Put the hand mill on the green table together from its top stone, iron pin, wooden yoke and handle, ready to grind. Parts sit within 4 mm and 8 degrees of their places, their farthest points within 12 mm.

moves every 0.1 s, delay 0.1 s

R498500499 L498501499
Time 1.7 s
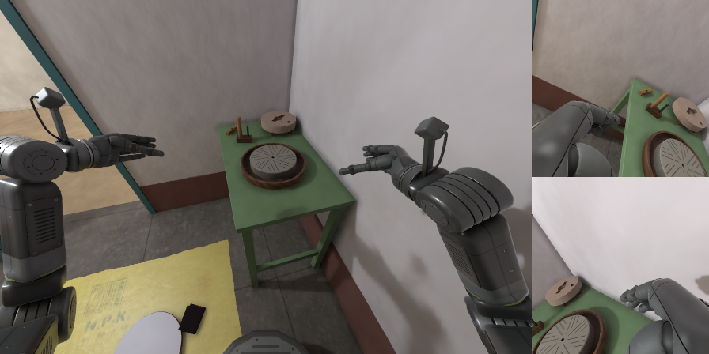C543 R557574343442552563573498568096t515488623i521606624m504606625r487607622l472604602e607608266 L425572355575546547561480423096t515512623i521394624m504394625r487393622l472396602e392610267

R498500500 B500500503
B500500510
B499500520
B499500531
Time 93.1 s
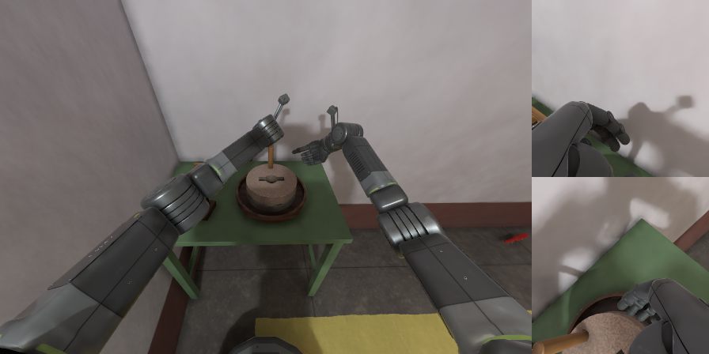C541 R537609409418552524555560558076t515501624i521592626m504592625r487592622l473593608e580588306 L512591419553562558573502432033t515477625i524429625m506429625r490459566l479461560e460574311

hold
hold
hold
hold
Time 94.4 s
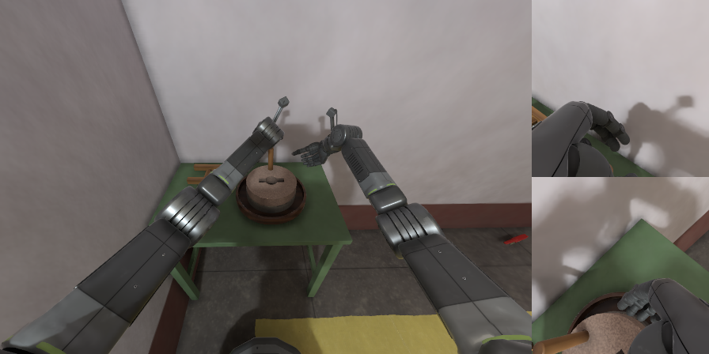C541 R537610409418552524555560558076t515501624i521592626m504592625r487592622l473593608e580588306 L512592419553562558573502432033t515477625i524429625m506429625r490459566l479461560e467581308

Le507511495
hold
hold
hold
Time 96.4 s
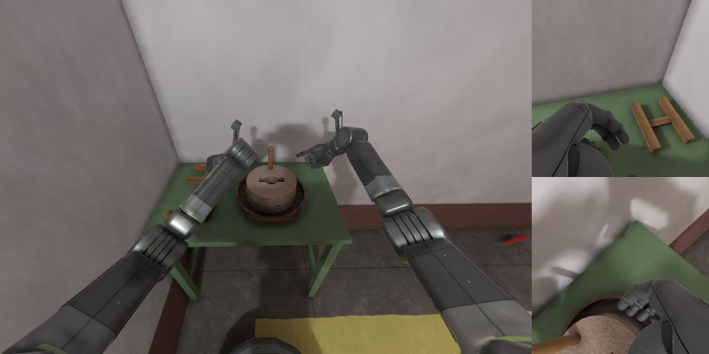C541 R541612407418552524555560558076t515501624i521592626m504592625r487592622l473593608e583590304 L457614389503579562599492506036t515479625i524428625m506428625r490459566l479461560e443603299

R505502498 L461517477494482500500
R504502498 L461516478494482500500
R504501498 L462516479494482500500e494513489
R504501498 L460516478494482500500e510519486
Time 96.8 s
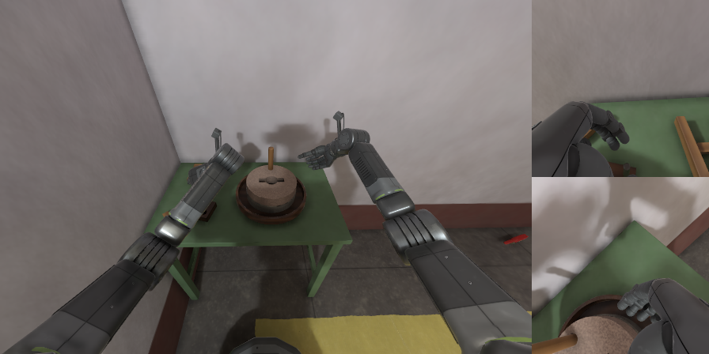C541 R543612407418552524555560558076t515501624i521592626m504592625r487592622l473593608e584591304 L440621380488583554594493532036t515479625i524428625m506428625r490459566l479461560e439607296

R504502498 L462517477494482500500e518520486
R504502498 L461518477493482500500e514515489
R504502498 L461520478493482500500e506509493
R503501498 L461523479494483500500e499506495
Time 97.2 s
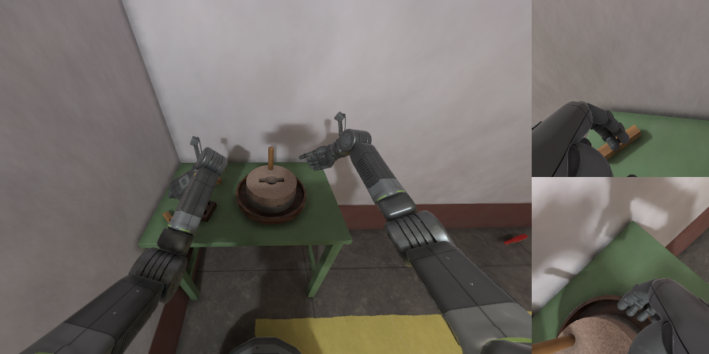C541 R544613407418552524555560558076t515501624i521592626m504592625r487592622l473593608e585591303 L423628370477588542583496555036t515479625i524428625m506428625r490459566l479461560e446613292

R503501498 L466529481495485501500e493505495
L473534484496488501500
R503501499 L483535489497492500500
R503502498 L491531494499495500500
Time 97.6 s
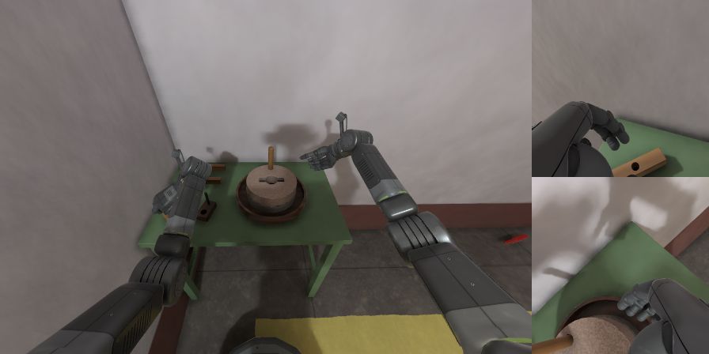C541 R545613406418552524555560558076t515501624i521592626m504592625r487592622l473593608e586591303 L410640363470590530571500571036t515479625i524428625m506428625r490459566l479461560e445615290

L497524497
L501517498
L502509499
hold
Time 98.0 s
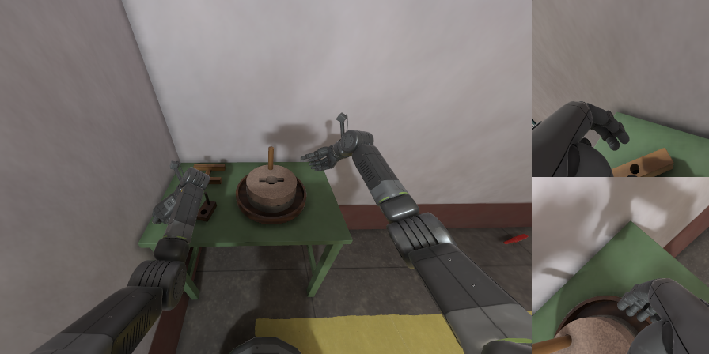C541 R545613406418552524555560558076t515501624i521592626m504592625r487592622l473593608e586592303 L408649362469591529569501573036t515479625i524428625m506428625r490459566l479461560e445616289

hold
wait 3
L500499499
hold
hold
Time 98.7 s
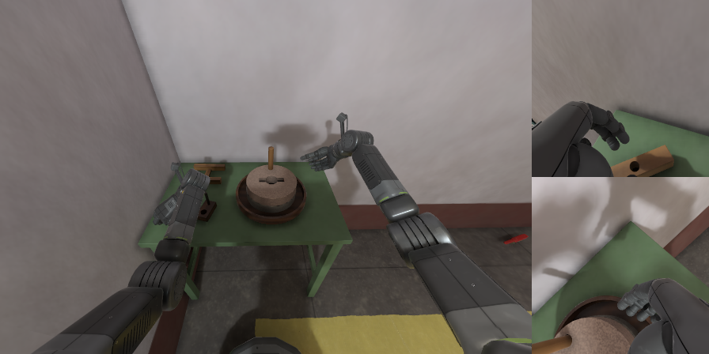C541 R545613406418552524555560558076t515501624i521592626m504592625r487592622l473593608e586592303 L408650362469591529569500573036t515479625i524428625m506428625r490459566l479461560e445616289

hold
L500506499
L498514500
L497520501
L497521501t500498500i500502500m500502500
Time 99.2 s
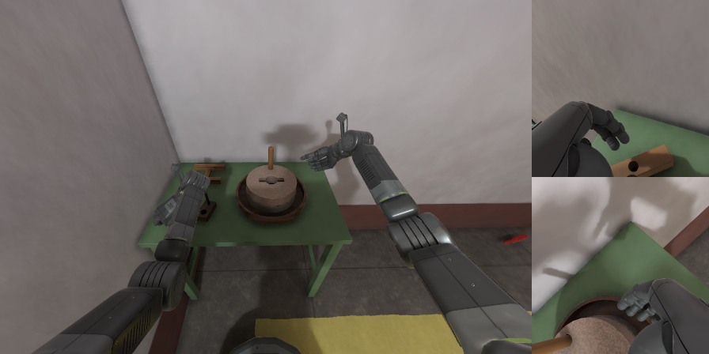C541 R545613406418552524555560558076t515501624i521592626m504592625r487592622l473593608e586592303 L407653362469591529569501573036t515479625i524428625m506428625r490459566l479461560e445616289

L498518501t501494499l500500499
L499514500t500498500
L500507500
L501502499t500502500
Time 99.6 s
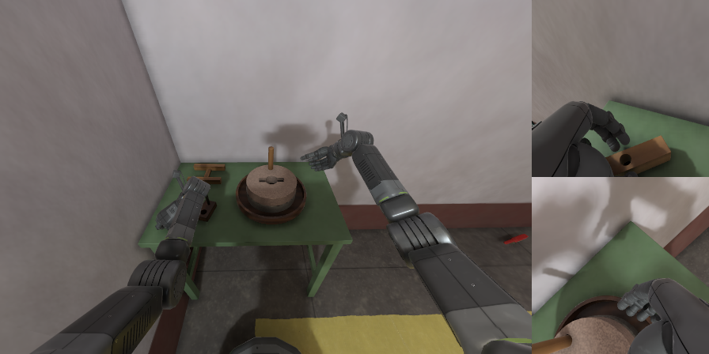C541 R545613406418552524555560558076t515501624i521592626m504592625r487592622l473593608e586592303 L406660363469591529569501573031t515475624i524430625m506429625r490459566l479461559e445615289

Ll500500501
Lt500497500i500502500m500503500
Lt500495500i500505500m500505500
Lm500505500
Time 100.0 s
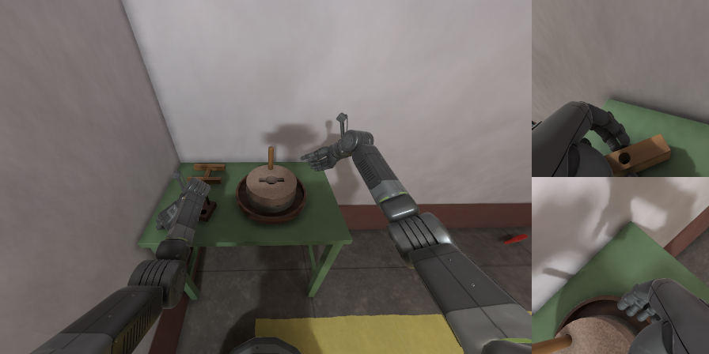C541 R545613406418552524555560558076t515501624i521592626m504592625r487592622l473593608e586592303 L406660363469591529569500573027t515474624i524432625m506432625r490459566l479461560e445615289

Lt500495500i500505500m500505500
Lt500495500i500505500m500505500
Lt500501500i500505500m500501500
Lt501492498i499503499m500503498l500500499
Lt502483495i499506498m499507497r500500497l500500497
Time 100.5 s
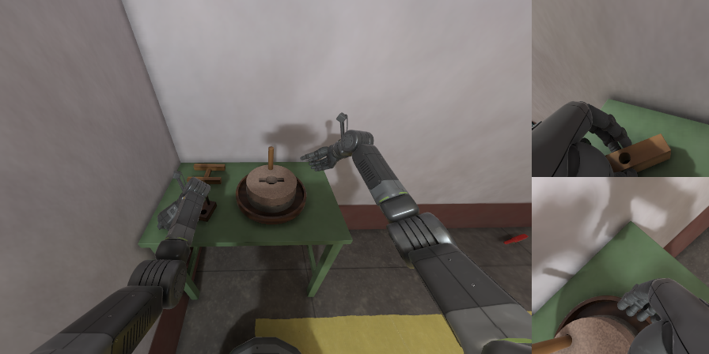C541 R545613406418552524555560558076t515501624i521592626m504592625r487592622l473593608e586592303 L406660363469591529569500573022t515473625i524437626m506436626r490459566l479461560e445615289

Lt503475491i498508496m499510495l501500497
Lt502477492i499510497m499510496r500500497
Li498511496m500511495r500500497l501499498
Li499512497m500512496l501500498
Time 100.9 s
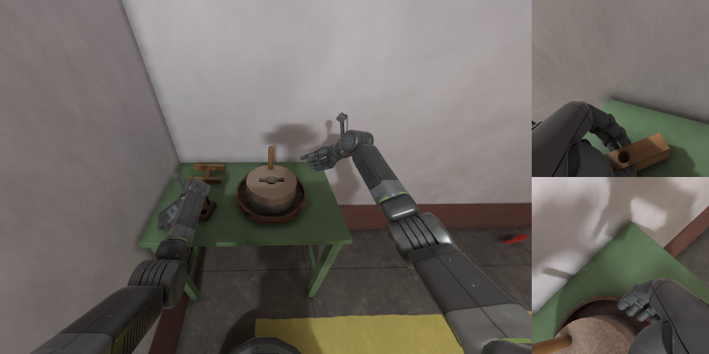C541 R545613406418552524555560558076t515501624i521592626m504592625r487592622l473593608e586592303 L406660363469591529569500573019t516469624i524436625m506436625r490460563l479461557e445615289

Lr500500497l500500498
Lm499511496r500500497l500500498
L501496499
L501489499r500499497l500499498
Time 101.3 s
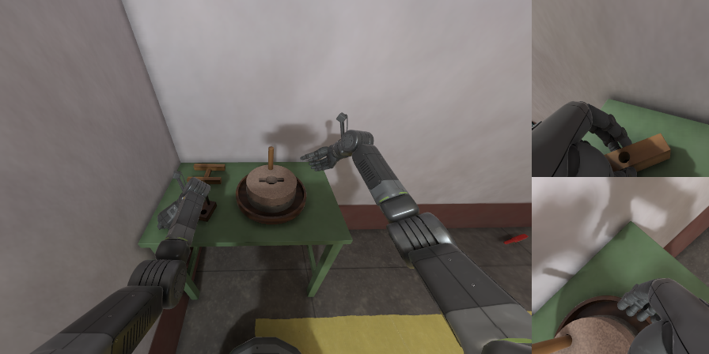C541 R545613406418552524555560558076t515501624i521592626m504592625r487592622l473593608e586592303 L406660363469591529569500573018t515470624i524436626m506436625r490460559l479460554e445615289

L501480499
L501472499
L501463499r499499499l500499498
L502455500500501500500
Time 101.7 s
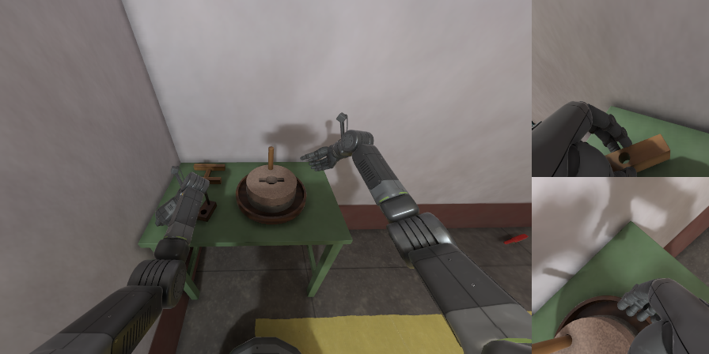C541 R545613406418552524555560558076t515501624i521592626m504592625r487592622l473593608e586592303 L406651363469591529569500573018t515470624i524436626m506436625r490459557l479459552e445615290

L508455502500506500500t501479493m500513495
L516462504500513500500t500480493m500514494r500499499
L522473506500517501500e494503496
L523483507500519501500t498482493i499501499m500516492r500499499
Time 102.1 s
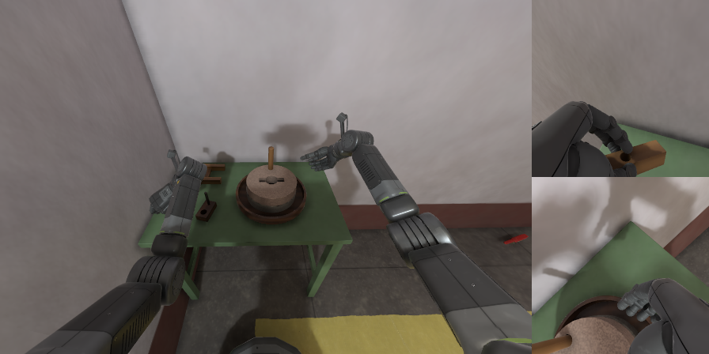C541 R545613406418552524555560558076t515501624i521592626m504592625r487592622l473593608e586592303 L410634364473591532577500564010t518466623i523446623m506435626r490458556l478458551e444614290

L523492508500519500500t497484494i499501499m500516493
L523496508500519500500
L524498507500519500500
L524498507500519500500
